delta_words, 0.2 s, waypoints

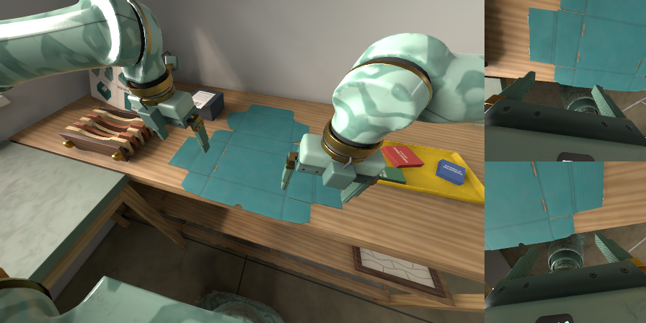R 148 291 168, 0 100 0, 97 0 -24, 110. L -140 263 285, 7 99 10, 92 -3 -39, 110. Base. Head 14 50. Camera 408, 0 77 64, 100 0 0

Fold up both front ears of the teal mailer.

R right 0 tipaway 0 L left 8 up 4 near 13 tipnear 4 ccw 3 tipleft 2 B500500500
